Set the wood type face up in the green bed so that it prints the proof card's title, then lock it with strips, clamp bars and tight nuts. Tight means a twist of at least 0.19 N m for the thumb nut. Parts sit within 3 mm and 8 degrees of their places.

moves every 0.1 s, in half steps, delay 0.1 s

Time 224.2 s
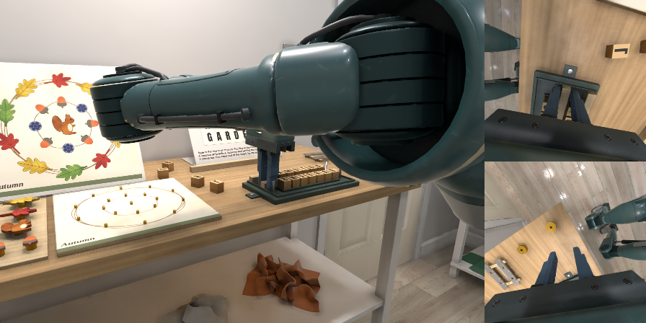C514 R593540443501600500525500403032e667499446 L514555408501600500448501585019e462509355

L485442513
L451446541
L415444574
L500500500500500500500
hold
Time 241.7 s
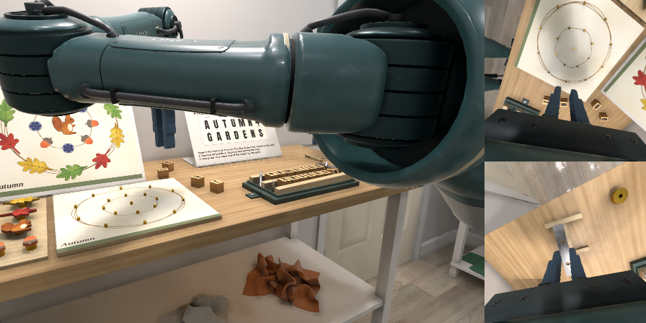C514 R557548492500600500533500406017e623501456 L463533399502600501426501567018e453497327

R444500391500550500500
R444500391500550500500
R443500389498550501500
R441500390498550501500
R442500392500552500500
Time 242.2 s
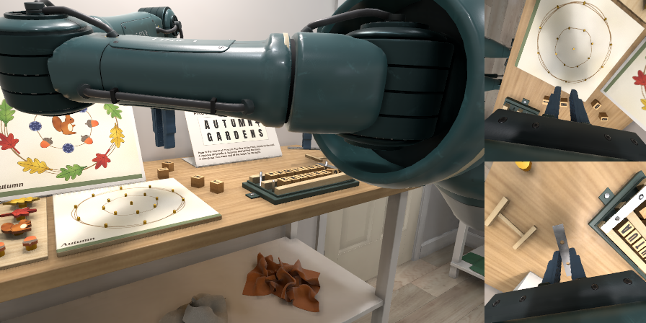C514 R544547467501600500494500400017e616502455 L463533399502600500426501567018e453497327

R443502389500552500500
R443502389500550500500e436494481
R443500389500550500500
R442498392500550500500
R442500392500550500500
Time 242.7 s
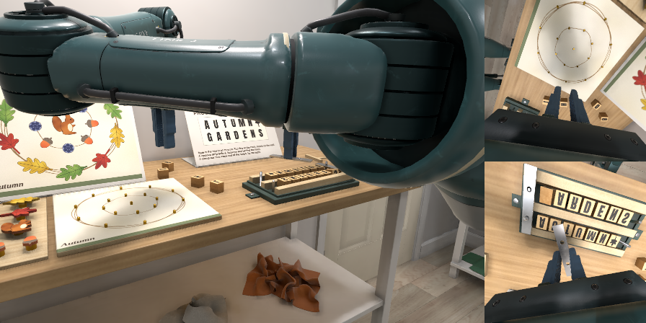C514 R527547435501600500447501415017e600501451 L463533399502600500426501567018e453497327

R446502399500548500500
R453502409500542500500
R467504435501532502500
R480506458501520502500
R491504482
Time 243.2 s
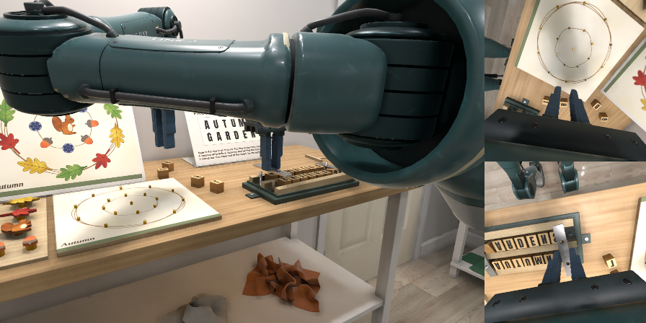C514 R514547410502600500418502442017e582501441 L463533399502600501426501567018e453497327

R496502495498502501500
hold
hold
hold
R499500502
R497500505
